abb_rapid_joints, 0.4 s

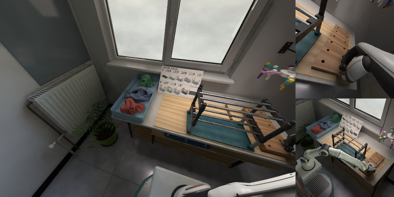R joints 62 46 67 23 56 -86, 510 -608 81, 0 0 -100, 98 -22 0, 36, tips 21 38 177, 34 95 178, 9 95 178, -14 57 94, -30 56 85. Torso joints 458. Base. Camera 21 178 731, 70 22 -68, 29 -96 0
MoveAbsJ [62.2,46.1,66.6,23.1,56.1,-85.9], vmax, fine, tool0;
g_MoveTo 35.6;
Set_thumb [21.3,37.9,176.6];
Set_index [33.6,94.6,177.9];
Set_middle [9.1,94.9,177.6];
Set_ring [-14.1,56.9,93.7];
Set_little [-30.2,55.5,84.7];
Set_torso [458.3];
Set_base [0.0,0.0,0.0];

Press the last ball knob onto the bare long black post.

MoveAbsJ [62.1,46.0,66.8,23.2,55.9,-85.8], vmax, fine, tool0;
g_MoveTo 36.0;
Set_thumb [21.1,37.6,176.6];
Set_ring [-14.1,56.9,93.4];
Set_little [-29.9,55.6,84.7];
Set_base [0.0,-0.2,0.0];
